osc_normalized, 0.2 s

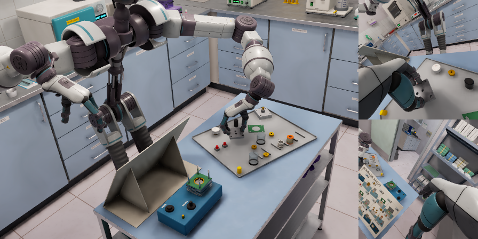R 446 -498 466, 0 1 -100, 94 35 0, 119, tips 21 -14 152, 30 130 154, 6 130 155. L 542 208 85, 0 0 -100, 68 73 0, 45, tips 19 -26 153, 34 -89 155, 9 -94 155. Base. Camera 1390 -997 1075, -60 60 -53, 74 67 -8

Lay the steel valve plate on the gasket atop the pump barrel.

[0.000, 0.000, 0.000, 0.000, 0.000, 0.000, -1.00, 0.000, 0.000, 0.000, 0.000, 0.000, 0.000, 0.000, 0.000, 0.000, 0.136, -0.232, 0.108, 0.001, 0.002, -0.115, 0.49, 0.000, 0.000, 0.000, 0.000, 0.000, 0.000, 0.000, 0.000, 0.000, 0.000, 0.000, 0.000]
